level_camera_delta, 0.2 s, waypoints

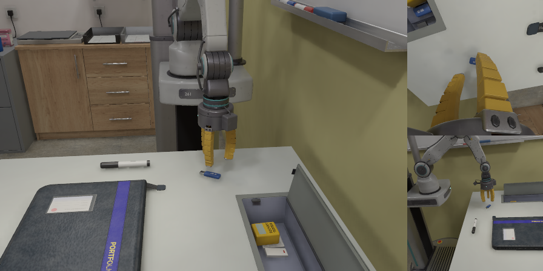R 30 469 855, 0 100 -1, -100 0 -9, 47. Camera 1275, 0 43 90, 100 0 0

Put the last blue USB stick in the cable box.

R497503505501500500499
